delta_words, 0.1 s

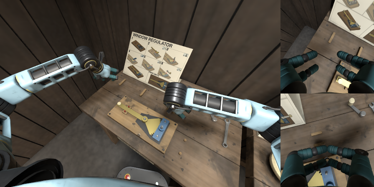R 187 474 286, 33 89 30, 67 0 -74, 0, tips 19 -7 108, 19 7 108, -19 10 110, -19 -10 110. L -179 425 468, 12 87 48, 99 -8 -11, 40, tips 19 28 112, 19 -28 112, -19 -28 112, -19 28 112. Base. Camera 1370, 0 77 63, 100 0 0

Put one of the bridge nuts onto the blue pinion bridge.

R left 37 down 14 near 28 tipnear 1 cw 2t500501500i500499499m500497498r500503498 L right 0 close 1t500501500i500500500m500499500r500500500 B500500500
